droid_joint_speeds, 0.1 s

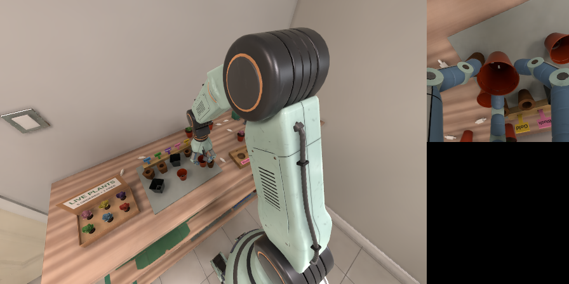R joints 3 17 114 1 41 -44, 422 -24 972, 1 0 -100, 76 65 0, 45, tips 0 -31 146, 26 15 146, -26 15 146. Torso joints 283. Base. Head -33 46. Camera 39 166 1534, 58 -38 -72, -55 -84 0

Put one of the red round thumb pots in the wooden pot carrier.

[0.46, -0.18, -0.08, 0.08, 0.27, -0.51, 0.79, 0.000, 0.000, 0.000, 0.000, 0.000, 0.000, 0.000, 0.000, 0.000, 0.000, 0.000, 0.000, 0.00, 0.00, 0.00]
